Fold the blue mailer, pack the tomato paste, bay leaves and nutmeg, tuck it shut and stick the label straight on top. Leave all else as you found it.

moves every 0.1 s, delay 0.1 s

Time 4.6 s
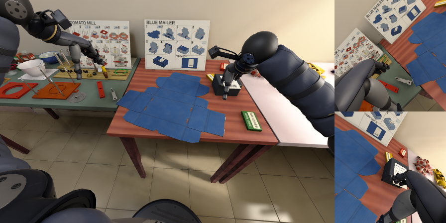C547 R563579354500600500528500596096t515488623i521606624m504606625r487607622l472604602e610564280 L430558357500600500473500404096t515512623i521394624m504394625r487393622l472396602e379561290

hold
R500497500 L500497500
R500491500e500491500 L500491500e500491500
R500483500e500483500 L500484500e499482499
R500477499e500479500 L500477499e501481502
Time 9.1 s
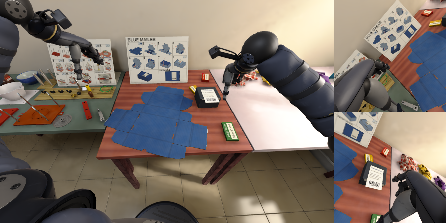C547 R563579354500600500528500596072t515488623i515605624m506544574r490540568l478539562e610564280 L430558357500600500472500404096t515512623i521394624m504394625r487393622l472396602e379561290

Rl501500498 Li495500500m501556473r501552487l503537506
Rr500501499 Li495500500m502551457r502563457l507561486
Lm502528460r502543447l506555457
Lr502515460l504527453
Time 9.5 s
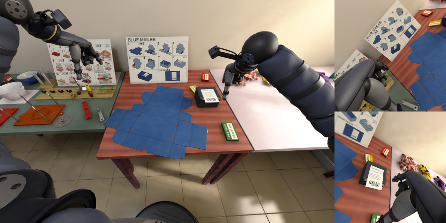C547 R563579354500600500528500596072t515488623i515605624m506544574r490540566l479539560e610564280 L430558357500600500472500404073t515512623i516395624m505453592r489455595l476448600e379561290

Lm500503491r501501486l501504471
Lm500501495r500500498l500499493
Lm500500496r500499497l501499497
hold
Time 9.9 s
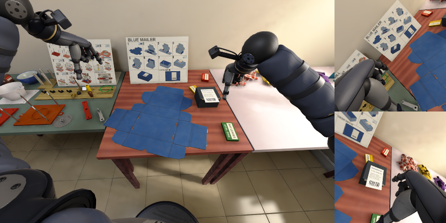C547 R563579354500600500528500596072t515488623i515605624m506544574r490540566l479539560e610564280 L430558357500600500472500404071t515512623i515395624m506457576r490460569l479461562e379561290

R498502500500496500500t500508502i500486502 L504504499500503499500t500495502i500510502
R493506500501490500500t500512501i500483498 L510511497501509499500r500500499
R490509500501486499500t500511501i500485496 L515516495501512498500t500496501i500509501
R490509501501484499500t500510498i500488486 L516517495501514498500t500494500i500505500
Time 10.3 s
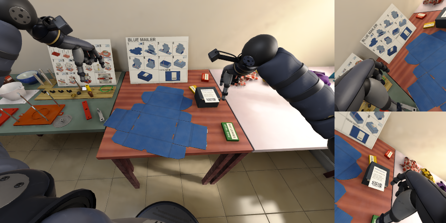C547 R561581354500600501518499598055t515497625i515590624m506544574r490540566l479539560e611565279 L433561356501600501464501407063t515508624i515404626m506456574r490460566l479461559e378561288

R489510501501484500500t500509494i501488485 L516518495502514497500i500504500
R489510501501484500500t500512486i501489488 L517518495502514497500t500495500i500505499
R490509500502484499500t501511484i501497495 L517518495501514497500t500495500i500505496
R490510500502485499500t500511488i500498499 L516518496501514497500t500494500i500505493
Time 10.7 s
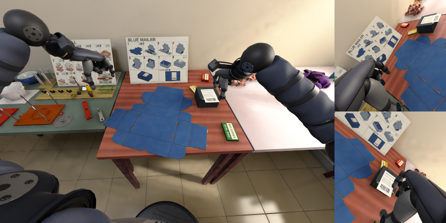C547 R556585355501600502493498600033t516511615i516575608m506544574r490540566l479539560e612568278 L441569354505600502445505417054t515502624i515410625m506456574r490460566l479461559e376560283

R490510501501485500500t500504501i501495499m500500499r500500499 L516518496501514498500i500504492
R490510501501484500500t499499501i500499500m501500500r500500499 L516518496501514498500t500495496i500504492
R490510501501484500500t500500499i500498500m501500500 L517518496501514497500t500494493i500505493
R490510501501485499500t501508495i501494498m500500498r500500498l500500498 L516518496502513497500t499495493i500505493
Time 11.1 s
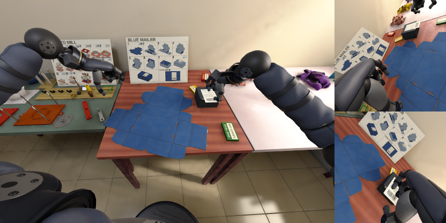C547 R552590355501600505469496595027t516516611i517573607m506544574r490540566l479539560e612572277 L448578352509600502429508430043t516495623i515417615m506456574r490460566l479461559e375561282

R490509500501485499500t501502497i500501500m499500500r500500501l499500500 L516518495502513498500t499496493i500505494
R490510500501484500500t500501498r500500501l500500501 L516517495501514498500t500495492i501504496
R489510501501484500500l500500501 L517517496501514497500t501496492i501504498
R489510501501484499500 L517518496501514497500t501496493i501503499
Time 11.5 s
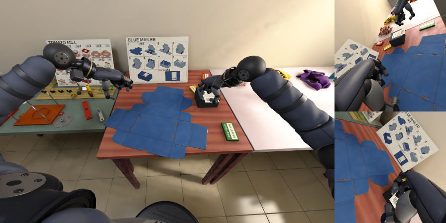C547 R547594355501600506448495585024t516520606i517573607m506543574r490540566l478539560e611574277 L455585350513599502416512447033t515488613i516423608m506456574r490460566l479461559e376565283

R490510500501484499500 L516519496501514498500t501496496i501505500
R490509500501485500500e497502502 L516518496501514498500t500496497i500505500
R490509501501485500500 L516518496501514497500t500495498i500505500
R490509501501484500500 L516518495502514497500t500495499i500505500
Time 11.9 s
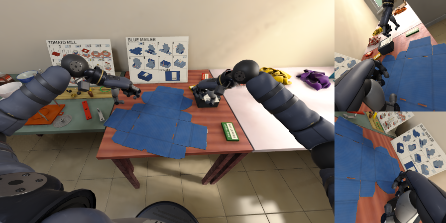C547 R543598356501600508429495570024t516519606i516574607m506543574r490540566l478539560e609576278 L463593348517599501407516467025t516483607i517429608m506456574r490460566l479461559e380573287

R490510501501484499500 L516518495502513498500t501495500i501505500
R490510501501485499500 L517518496501513498500i501505500
R490510500501486500500 L517518496501514498500t501497500i501505500
R491511500501486500500 L517518496501514498500t500496500i500505500
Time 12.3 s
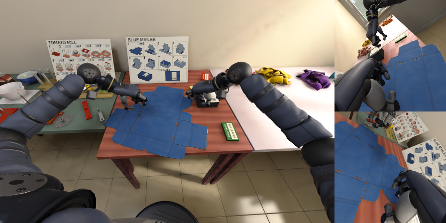C547 R538602356499600510414495551024t516519606i516574607m506543574r490540566l478539560e605578280 L470602346521598499403520487017t517477606i518435608m506456574r490460566l479461559e385581291

R492511501501487499500 L516517496501514498500t500496500i500505500
R492511501501488499500 L516518496501514498500t500496500i500505500
R493512500501489500500 L516519496502513498500t501496500i501505500
R494513500501491500500 L515519496502512498500t501496500i501505500
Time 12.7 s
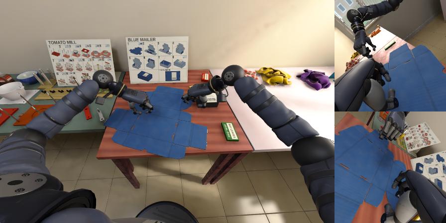C547 R534608357498599511406495533024t516519606i516574607m506543574r490540566l478539560e601580282 L478610344523597496403523509009t517473606i518440608m506456574r490460566l479461559e392589295

R496513500500494500500 L513520496501511498500t501496500i501505500
R498514500500497500500 L511521497500509498500t500496500i500505500
R499514500 L507522498500506499500t500495500i500505500
R500514500 L503522499t500495500e503505498
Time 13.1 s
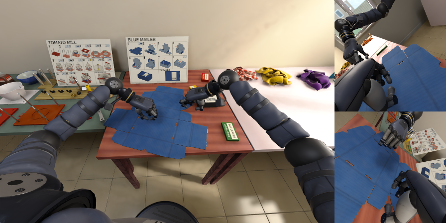C547 R533614357497599511403495526024t516519606i516574607m506543574r490540566l478539560e598582283 L483619343525597493406526524001t518468607i519446608m506456574r490460566l479461559e398595298

R500511500 L500517499t500496500
L499507500t500496500
Lt500496500
Lt500495500
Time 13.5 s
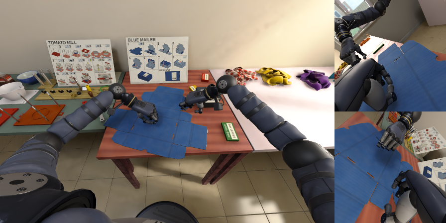C547 R532618357497599511403495526024t516519606i516574607m506543574r490540566l478539560e598585282 L483625343525597493407526525000t518462607i519448608m506456574r490460566l479461559e399597297

Lt500495499
Lt500498498i501503498
R500500500 L500501500t500498498m500500498r500500498l500500498
R500502500 L500509500m500500497r500500497
R500505499 L500517500m500500497r500500497l500500497
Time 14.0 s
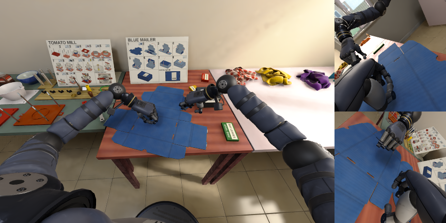C547 R532618357497599511404495526024t516519606i516574607m506543574r490540566l478539560e598585282 L483625343525597493407526525000t518460606i520449608m506456574r490460566l479461559e399597297

R500506499 L500516500m500500497r500500497
R500506500 L500512500m500500497l500499498
R500506500 L500510499r500499498
R500506500 L500510499
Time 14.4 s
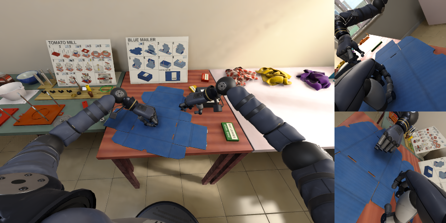C547 R533620357497599511404495526024t516519606i516574607m506543574r490540566l478539560e598586282 L483631343525597493407526524000t517460606i520449608m506456570r490460562l479460556e400599296

R500505500 L500513499
R500506500 L500516500t500499500
L500517500i500502499
hold
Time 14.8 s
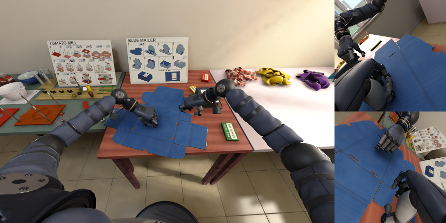C546 R532622357497599512404494526024t516519606i516574607m506543574r490540566l478539560e598587282 L483632344525597495406525525000t517459605i520448608m506456568r490459561l479459555e400600296

Lt500501500
hold
R500501503
L500516499498501498500i501502499
R500506503
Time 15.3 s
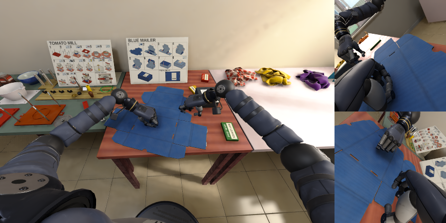C546 R532622357497599512404494526024t516519606i516574607m506543574r490540566l478539560e598587282 L483633344523597495406524525000t517459604i519448608m506456568r490459561l479459555e400599297

R500515502
R500520502
R500519502 Li500502499
R499516502
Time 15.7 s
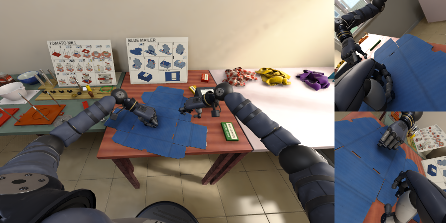C546 R533627357497599511404494526024t516519606i516574607m506543574r490540566l478539560e597590282 L483633344524597495406524525000t517459604i520448607m506456568r490459561l479459555e400599296

R499512503
R499509503 Lt501502501
R498507503
R498505502
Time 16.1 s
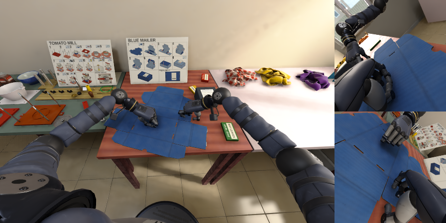C546 R532632357497599511404494526024t516519606i516574607m506543574r490540566l478539560e596592281 L483633344524597495406524525000t517459604i520448607m506456568r490459561l479459555e400599296

Li500501500
R499503502
hold
Ri499502501
R498503502
R495502503i499503502
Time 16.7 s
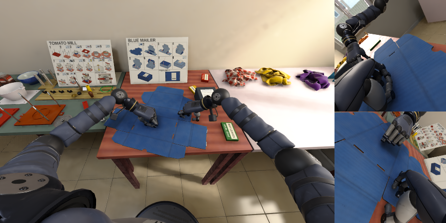C546 R532633358497599512404494526024t516519606i517573607m506543574r490540566l478539560e595592281 L483633344524597495406524525000t517459603i520448607m506456568r490459561l479459555e400599297

R493502504
R494502504500499501500
R496499503501499503500t501500500e501499501
R496495503501499505500
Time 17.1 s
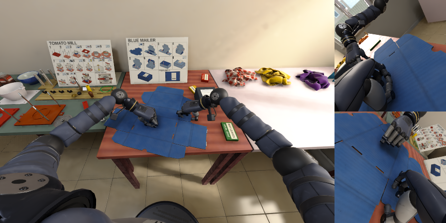C546 R530633358496599512403493525026t516518606i516575608m506543574r490540566l478539560e594592282 L483633344524597495406524525000t517459603i520448607m506456568r490459561l479459555e400599297

R497491503501499506500
R497489502502499508500t500502499i500499499
R496488502502499510500t500503499 Lt500501502i500502500
R496488503502499511500 Li500502499
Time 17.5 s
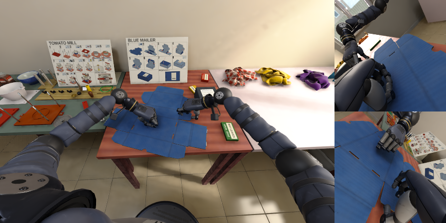C546 R529628358486598515404483524027t517517607i516575608m506543574r490540566l478539560e596593280 L483632344524597495406524525000t517459603i520448607m506456568r490459561l479459555e400599296

R494488503503499512500t500504499
R493487503503499513500 Li500502499
R491488504502499510500t499504499
R489490505501499505500t500504499
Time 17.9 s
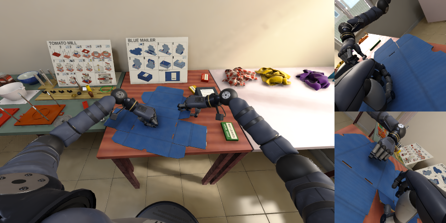C546 R527622359469593518409465521026t517518606i516575608m506543574r490540566l478539560e597596278 L483632344524597495406524525000t517459603i520448607m506456568r490459561l479459555e400599297

R487492505t500504499
R486494505
R484498506
R482504508
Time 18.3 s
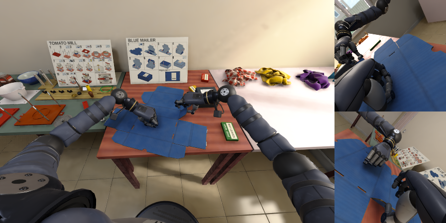C546 R522617360467592519409463520023t516521605i516575608m506543574r490540566l478539560e595595279 L483632344524597495406524525000t517459603i520448607m506456568r490459561l479459555e400599297

R481508509t502500501
R479511509499500499500t501498501
R478513509498500496500t501495502
R478514509497501494500t500493503
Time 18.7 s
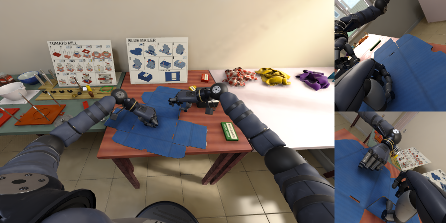C546 R515618362468593519409465520021t517524605i516575608m506543574r490540566l478539560e590594283 L483632344524597495406524525000t517458603i520448607m506456568r490459561l479459555e400599297

R478507509498501492500t500496502e484487513
R479510508498501491500t499497501
R480514507498501492500
R483517507498501493500
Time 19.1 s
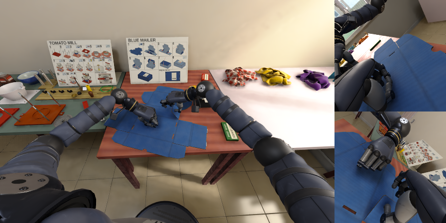C546 R506622365480597516405477523026t517518607i516575608m506543574r490540566l478539560e582590289 L483632344524597495406524525000t517458603i520448607m506456568r490459561l479459555e400599296

R487518506498501494500
R491518505499500495500t500501500
R494515504499500497500t501501500
R497511503
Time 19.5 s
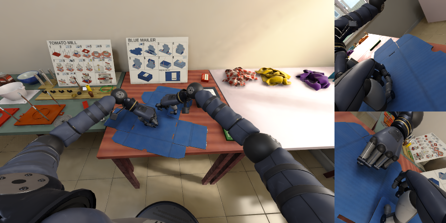C546 R500629366489598514404486524026t516518607i516575608m506543574r490540566l478539560e573588292 L483632344524597495406524525000t517458603i520448607m506456568r490459561l479459555e400599296

R499508502t501501500
R499506502t502501500
L501515500
R499506502500500500500
Rt502500500
